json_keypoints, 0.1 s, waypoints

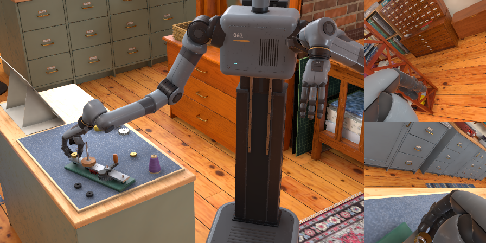R 415 -668 71, 0 0 -100, -1 -100 0, 21, tips 17 29 123, 25 66 124, 6 66 124, -13 40 66. L 566 218 441, 0 1 -100, -100 1 0, 96, tips 17 13 122, 29 -106 123, 6 -107 125, -18 -107 121. Base. Camera 1977 252 1094, -85 -26 -45, -27 96 -3
{"right": {"points": [414.2, -668.2, 191.0, 414.7, -647.5, 71.1, 414.4, -688.4, 71.0], "thumb": [16.9, 28.7, 123.2], "index": [25.3, 66.1, 124.1], "middle": [5.6, 66.1, 124.0], "ring": [-13.1, 40.4, 65.6]}, "left": {"points": [565.8, 217.3, 561.3, 507.5, 218.8, 441.4, 623.5, 217.9, 441.1], "thumb": [16.9, 12.7, 121.9], "index": [29.1, -106.0, 123.5], "middle": [5.6, -106.9, 124.6], "ring": [-18.0, -107.0, 121.0]}, "base": [0.0, 0.0, 0.000]}

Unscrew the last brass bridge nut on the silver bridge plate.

{"right": {"points": [414.2, -668.3, 191.0, 414.1, -655.5, 71.0, 413.8, -680.2, 70.9], "thumb": [17.9, 40.1, 120.6], "index": [25.3, 62.3, 123.6], "middle": [5.6, 62.5, 122.7], "ring": [-13.1, 40.2, 63.7]}, "left": {"points": [564.9, 218.0, 562.9, 506.9, 218.4, 442.9, 622.9, 218.6, 442.9]}, "base": [0.0, -0.4, -0.001]}
